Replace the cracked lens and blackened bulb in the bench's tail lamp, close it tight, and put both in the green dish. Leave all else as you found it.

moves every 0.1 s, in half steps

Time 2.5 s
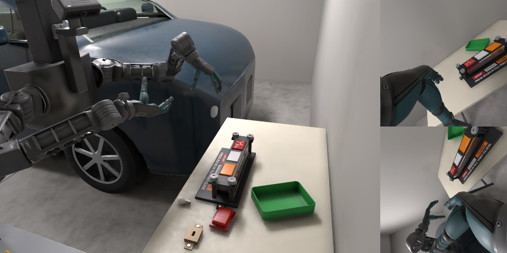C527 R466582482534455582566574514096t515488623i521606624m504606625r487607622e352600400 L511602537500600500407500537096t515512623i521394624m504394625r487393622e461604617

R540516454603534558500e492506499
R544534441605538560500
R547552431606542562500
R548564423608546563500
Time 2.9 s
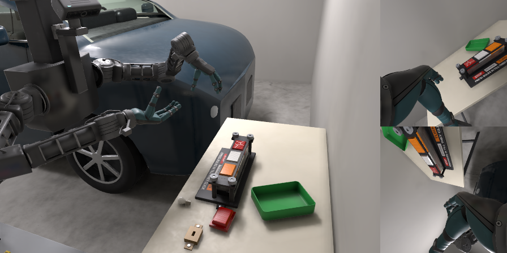C527 R476588468575438523542571556096t515488623i521606624m504606625r487607622e352601400 L511603537500600500407500537096t515512623i521394624m504394625r487393622e461604617

R547570421611548559500e523498505
R546570423611550553500e533498507
R541562432605550546500e540494508
R532554441600550538500e544486510
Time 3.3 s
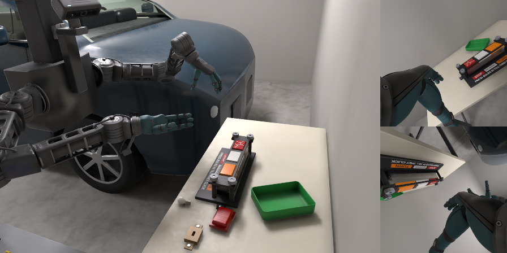C527 R486604450589481458546531583096t515488623i521606624m504606625r487607622e358601401 L511603537500600500407500537096t515512623i521394624m504394625r487393622e461604617

R525542450597550529500e542486510
R520536457592552523500e544482512
R516530467589552518500e547482516
R510524474585554514500e545482516
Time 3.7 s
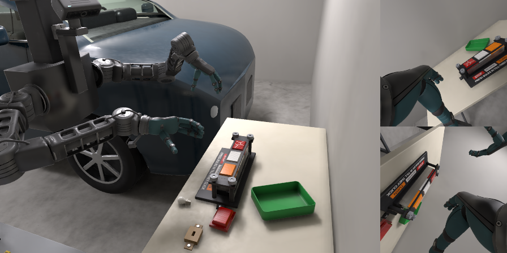C527 R490614440566534433574490567096t515488623i521606624m504606625r487607622e367597404 L511603537500600500407500537096t515512623i521394624m504394625r487393622e461604617

R503522481580556511500e538482515
R498520488576556507500e539480517
R495516495569558504500e535478515
R492514497565560503500e535480517
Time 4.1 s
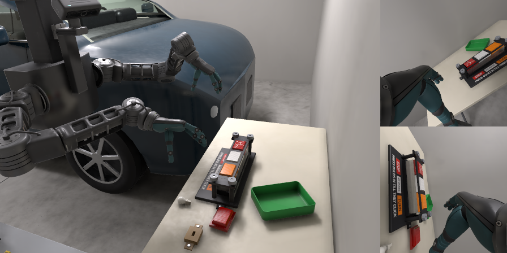C527 R488620437535573442594471520096t515488623i521606624m504606625r487607622e375594407 L511603537500600500407500537096t515512623i521394624m504394625r487393622e461604617

R490508501559560502500e535476517
R487504506553558503500e533476518
R485502508549558501500e531478520 Le500504500
R483496510542558500500e529476518 Le500496500
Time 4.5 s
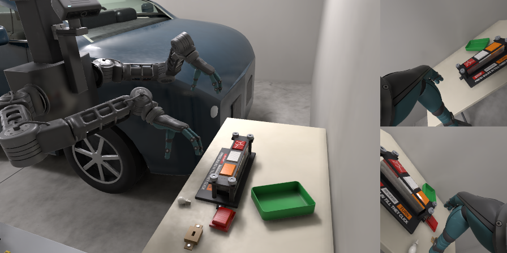C527 R485622439513593465591475468096t515488623i521606624m504606625r487607622e381589411 L511602537500600500407500537096t515512623i521394624m504394625r487393622e461603617

R481498511536556499500e529478520
R482494513532554499500e525480519
R481492511528552498500e521478517
R480492513522548499500e521482517
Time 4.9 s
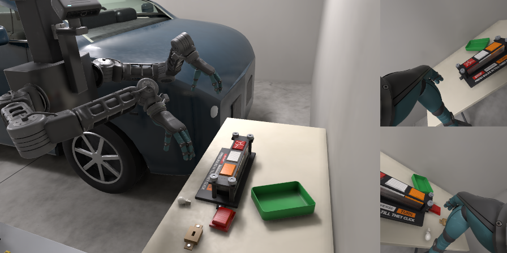C527 R481622442503599484571487430096t515488623i521606624m504606625r487607622e386585414 L511603537500600500407500537096t515512623i521394624m504394625r487393622e461604617

R482486513518546499500e521482517
R483488510516542500500e521484517
R483488510512538500500e516484516
R481488509508536501500e512482514
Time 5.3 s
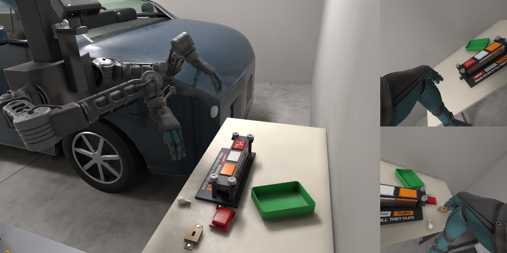C527 R477619445501600495546495411096t515488623i521606624m504606625r487607622e390581418 L511603537500600500407500537096t515512623i521394624m504394625r487393622e461603617

R483488508506532501500e512488512
R487488508506528499500e510486511
R489490506504522499500
R489494506502518502500
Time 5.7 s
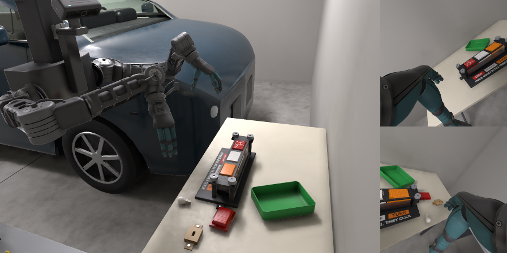C527 R473617446500600499526499404096t515488623i521606624m504606625r487607622e392578420 L511603537500600500407500537096t515512623i521394624m504394625r487393622e461604617

R491492505502514500500
R494494503502510500500
R498498500500506500500
hold
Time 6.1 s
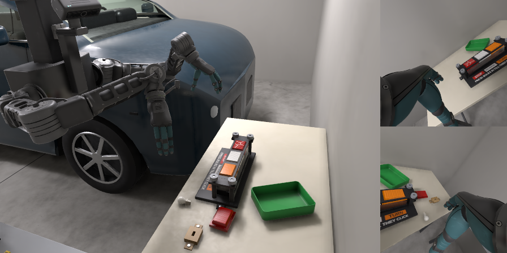C527 R472615447500600500518500402096t515488623i521606624m504606625r487607622e393578421 L511602537500600500407500537096t515512623i521394624m504394625r487393622e461604617

R500500500500502500500
hold
hold
hold
